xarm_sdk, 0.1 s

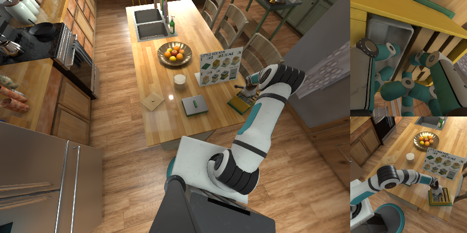R 735 -220 136, 24 -34 -91, 35 -84 40, 36, tips 0 -35 147, 14 -3 146, -13 -17 93, -15 15 150, -33 -11 147. Base. Camera 2 203 968, 40 12 -91, 29 -96 0
arm.set_servo_cartesian([734.7, -220.3, 136.4, 156.0, -4.9, 24.8])
arm.set_gripper_position(192)
arm.move_thumb(0.0, -34.6, 146.8)
arm.move_index(14.4, -3.3, 146.4)
arm.move_middle(-12.5, -17.4, 93.0)
arm.move_ring(-15.0, 15.4, 150.5)
arm.move_little(-32.8, -10.8, 146.9)
base.move(0.0, 0.0, 0.0)

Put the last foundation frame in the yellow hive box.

arm.set_servo_cartesian([734.8, -220.4, 136.6, 156.0, -4.9, 24.8])
arm.set_gripper_position(218)
arm.move_thumb(0.0, -34.7, 146.8)
arm.move_index(21.4, -5.2, 146.4)
arm.move_middle(-12.6, -17.4, 92.8)
arm.move_ring(-19.4, 21.8, 150.5)
arm.move_little(-32.9, -11.2, 146.8)
base.move(-0.2, 0.0, 0.0)
